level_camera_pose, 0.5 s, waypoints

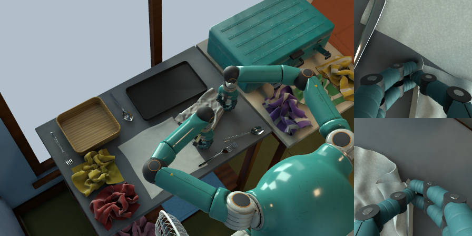R 260 1668 1090, 2 100 -1, 91 -2 -41, 0, tips 0 -5 145, 12 4 147, -12 4 147. L 145 1668 894, 2 100 -1, -85 2 53, 0, tips 0 6 146, 12 -3 147, -12 -3 147. Base. Camera 2466, 2 85 52, 100 -2 0
R565917523502600499591498459000t500500500i500500500m500500500 L536917474502600499415502553000t500500500i500500500m500500500 B500500500

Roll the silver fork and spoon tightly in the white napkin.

R567905523502600499591498459000t500526484i500478488m500478488 L534905476502600499415502553000t500473483i500522488m500522488
